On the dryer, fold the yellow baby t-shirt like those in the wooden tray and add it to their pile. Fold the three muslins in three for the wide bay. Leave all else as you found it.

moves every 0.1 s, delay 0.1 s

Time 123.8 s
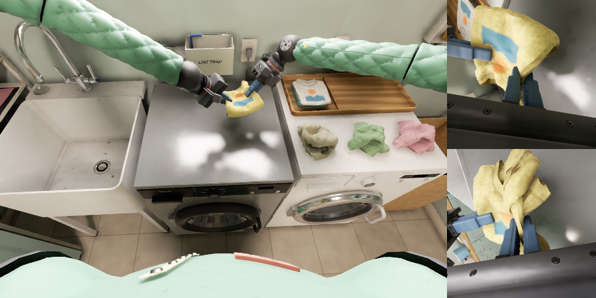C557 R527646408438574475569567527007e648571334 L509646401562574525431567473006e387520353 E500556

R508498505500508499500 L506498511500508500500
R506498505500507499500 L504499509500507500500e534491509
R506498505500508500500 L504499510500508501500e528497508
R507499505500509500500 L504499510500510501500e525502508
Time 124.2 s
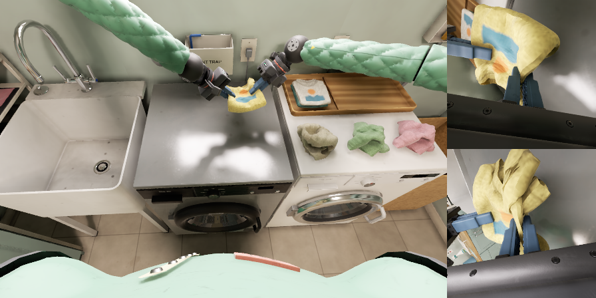C557 R531646411435574485572567517007e652570331 L512646407566574516428567483006e403510357 E500556

R507499504500510500500 L505499510500510500500e522507508
R506498503500509500500 L505499509500509500500e517510508
R504499501500508499500 L502499507501508500500e513511507
R502498500500507499500 L500498504501507500500e510511506
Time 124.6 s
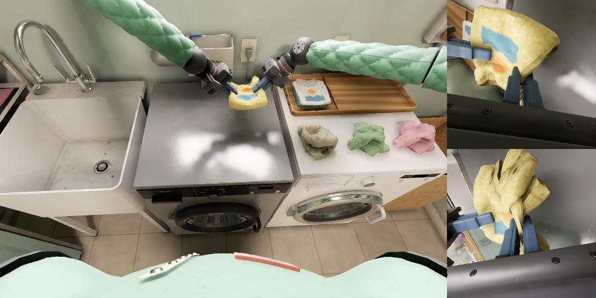C557 R534647413433574493573568508007e655569328 L515647411567574506426567493006e408510358 E500556

R500498499500505500500 L499499501e508510505
L499498500500502500500e507508504
hold
hold
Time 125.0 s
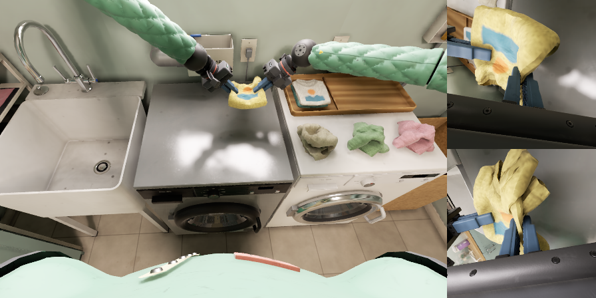C557 R535646413433574497574567504007e656569327 L515646413567574503426567497006e409511359 E500556

hold
B500497500
B501491500
B502484500
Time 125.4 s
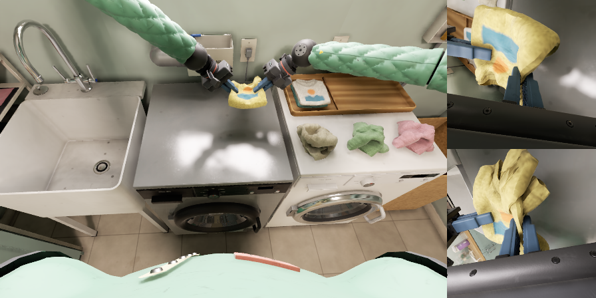C557 R535646413433574497574567504007e658569327 L516646413567574503426567497006e410511359 E500556

B503477500
B503469500
B504462501
B505457501
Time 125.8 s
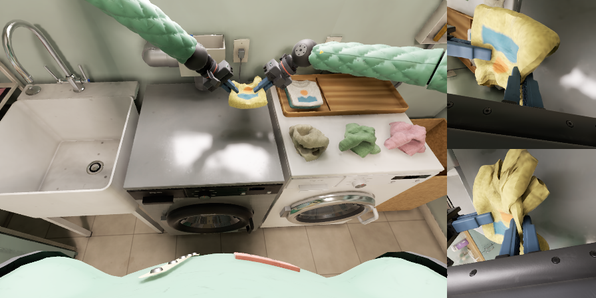C557 R535647414433574497574567504007e657569327 L516646413567574503426567497006e410511359 E500556

R501498498 B505452500
B505449500
B505447500
B506445500
